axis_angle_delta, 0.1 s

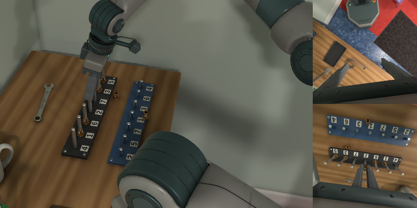R 441 -674 81, 16 -15 -98, 70 71 0, 13. L 666 -67 268, 0 0 -100, 0 100 0, 128. Camera 827 114 842, -46 -58 -67, -81 58 6

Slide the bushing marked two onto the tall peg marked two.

right position: 0.0 -0.1 -2.7; rotation: -0.65 0.71 -0.27 0.1; gripper: 0.0
left position: 0.0 -0.1 0.0; rotation: -0.74 -0.67 -0.07 0.1
